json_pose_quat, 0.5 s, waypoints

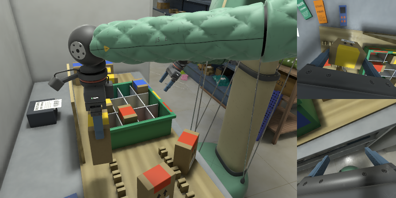R 382 -97 38, 57 0 -82, 0 -100 0, 110. L 726 534 256, 0 0 -100, 7 -100 0, 94. Base. Camera 680 1012 597, -16 -85 -50, -98 17 2
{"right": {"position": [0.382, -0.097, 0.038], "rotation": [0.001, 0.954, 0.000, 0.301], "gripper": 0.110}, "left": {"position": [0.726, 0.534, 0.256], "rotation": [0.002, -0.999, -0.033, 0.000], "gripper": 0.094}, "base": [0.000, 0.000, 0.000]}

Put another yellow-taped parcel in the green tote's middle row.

{"left": {"position": [0.687, 0.341, 0.273], "rotation": [0.000, -0.997, -0.075, -0.003], "gripper": 0.088}}
